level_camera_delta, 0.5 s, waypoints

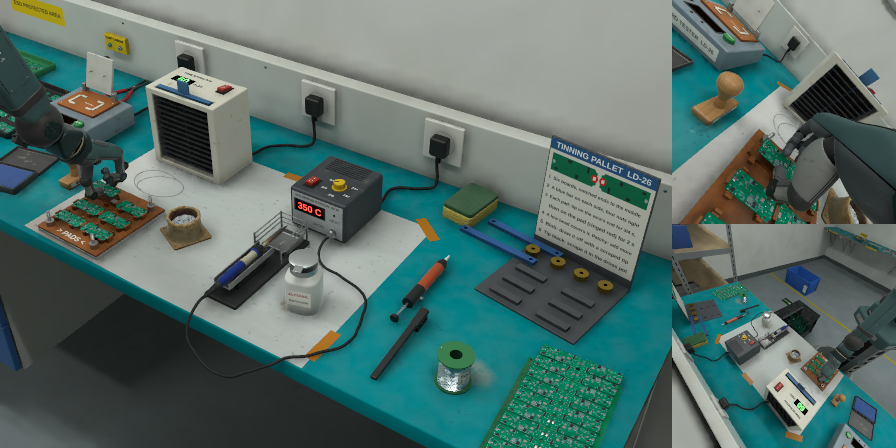R -425 883 1290, 3 100 0, 58 -2 82, 9, tips 17 30 106, 18 62 108, 7 44 66. Base. Camera 917, 0 60 80, 100 0 0

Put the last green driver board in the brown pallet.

R499520500504501499499t500500499i500499499m500500501 B500500500
